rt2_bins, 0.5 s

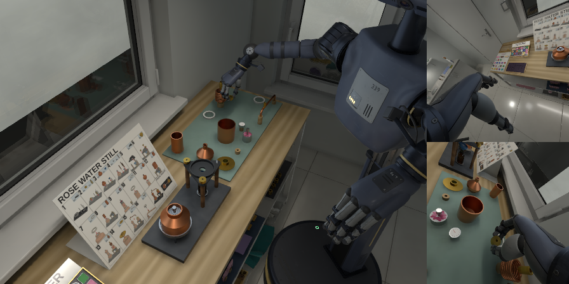R 266 -617 142, 0 -1 -100, 98 21 0, 18, tips 15 32 124, 24 66 125, 6 64 125, -10 42 56, -22 41 51. L 410 351 521, 0 0 -100, -100 0 0, 96, tips 15 12 123, 21 -106 124, 4 -106 125, -13 -107 122, -28 -104 102. Base. Camera 810 645 1077, -26 -70 -66, -94 33 2

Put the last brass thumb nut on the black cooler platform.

0 164 168 137 128 128 201 247 128 128 128 128 128 128 128 128 128 128 128 128 128 128 128 128 128 128 128 128 128 0 128 128 128 128 128 128 128 128 128 128 128 128 128 128 128 128 128 128
